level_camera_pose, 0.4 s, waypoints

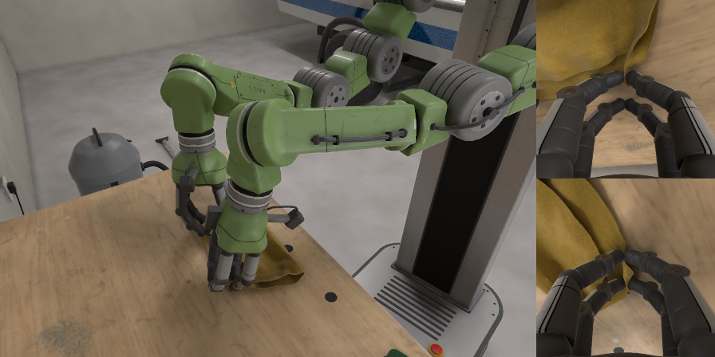R -126 467 524, -1 99 -14, -100 0 5, 0, tips 18 -8 147, 18 6 147, -18 11 146, -18 -8 146. L -77 463 390, -27 96 -7, 23 0 -97, 0, tips 18 7 148, 18 -9 147, -18 -7 148, -18 6 148. Camera 1364, -1 58 82, 100 3 0
R469617381499599486400500505000t500500500i500500500m500500500r500500500 L481616348473596493523500403000t500500500i500500500m500500500r500500500

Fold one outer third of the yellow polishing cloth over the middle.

R469617381500599486400500505000t500504499i500496499m500493500r500505500 L481617348473596494522500403000t500472484i500536477m500537475r500463475
